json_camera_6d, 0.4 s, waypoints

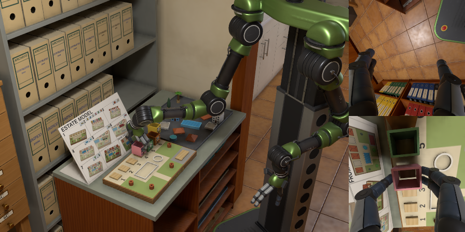R -177 147 2116, 10 75 66, 87 26 -43, 51, tips 0 -34 145, 12 34 147, -12 34 146. L 397 372 1830, -38 88 28, 79 14 60, 126, tips 0 75 145, 12 -74 147, -12 -74 147. Base. Camera 2095, 0 -85 -52
{"right": {"position": [-0.177, 0.147, 2.116], "rotation": [0.489, -0.610, 0.624, 0.867, 0.260, -0.425], "gripper": 0.051, "thumb": [0.000, -0.034, 0.145], "index": [0.012, 0.034, 0.147], "middle": [-0.012, 0.034, 0.146]}, "left": {"position": [0.397, 0.372, 1.830], "rotation": [-0.489, -0.450, 0.747, 0.786, 0.144, 0.602], "gripper": 0.126, "thumb": [0.000, 0.075, 0.145], "index": [0.012, -0.074, 0.147], "middle": [-0.012, -0.074, 0.147]}, "base": [0.000, 0.000, 0.000]}

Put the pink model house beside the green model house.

{"right": {"position": [-0.177, 0.154, 2.120], "rotation": [0.496, -0.614, 0.614, 0.863, 0.267, -0.430], "gripper": 0.037, "thumb": [0.000, -0.022, 0.142], "index": [0.012, 0.022, 0.145], "middle": [-0.012, 0.024, 0.144]}, "left": {"position": [0.397, 0.373, 1.830], "rotation": [-0.489, -0.451, 0.747, 0.786, 0.144, 0.602], "gripper": 0.126, "thumb": [0.000, 0.075, 0.145], "index": [0.012, -0.074, 0.147], "middle": [-0.012, -0.074, 0.147]}, "base": [0.000, 0.000, 0.000]}
